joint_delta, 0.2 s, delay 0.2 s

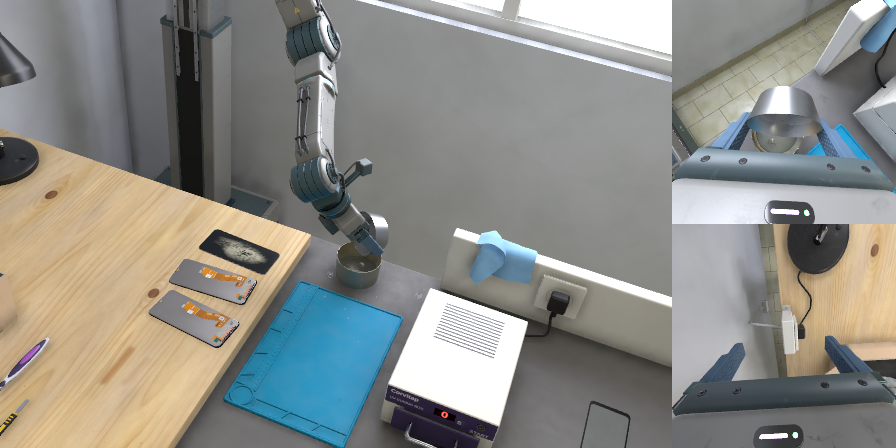R joints 48 0 68 0 -115 0, 724 -239 285, 0 0 -100, 0 100 0, 110. L joints 24 36 49 -1 -94 -62, 461 715 72, -42 43 -80, 67 74 4, 88. Torso joints 919. Camera 1561 995 1060, -73 -23 -65, -37 92 9

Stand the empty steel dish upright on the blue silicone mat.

R500500501500500500500 L499555506745573673490
